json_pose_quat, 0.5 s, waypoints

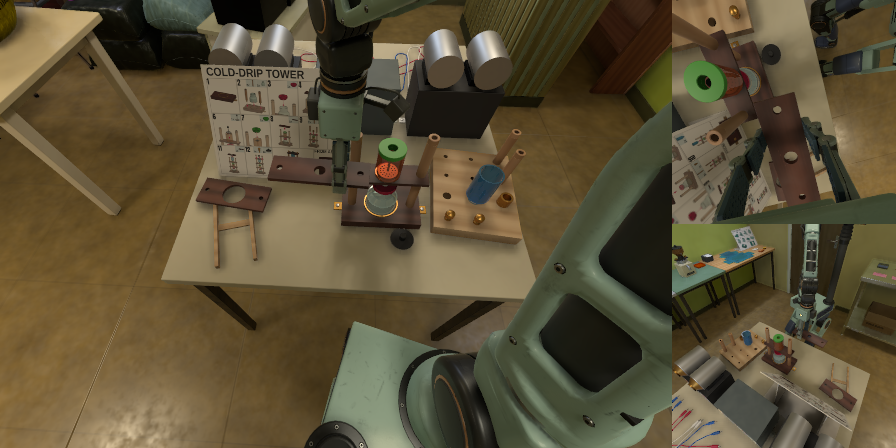R 347 267 259, 1 0 -100, -98 -22 -1, 57. Base. Camera -16 157 696, 49 16 -86, 32 -95 0
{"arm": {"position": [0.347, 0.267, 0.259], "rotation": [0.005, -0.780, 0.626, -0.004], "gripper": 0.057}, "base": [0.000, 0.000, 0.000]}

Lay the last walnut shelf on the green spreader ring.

{"arm": {"position": [0.434, 0.176, 0.318], "rotation": [0.003, -0.791, 0.612, -0.004], "gripper": 0.047}}
